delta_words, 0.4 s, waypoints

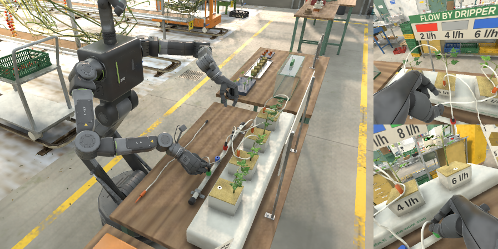R 82 835 921, 73 60 33, 39 3 -92, 0, tips 15 39 126, 17 51 125, 6 44 69, -10 41 61, -21 39 55. L 192 653 1144, 3 88 -47, -100 0 -6, 11, tips 15 -28 125, 15 -65 126, 6 -44 74, -10 -41 66, -21 -39 60. Base. Camera 917, -1 56 83, 100 1 0

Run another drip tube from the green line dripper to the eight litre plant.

R left 1 down 4 tipleft 2t500514496i501490496m500500500r500500500l500500500 L right 1 down 1 near 1 tipaway 0 open 1t500500500i500500500m500500500r500500500l500500500
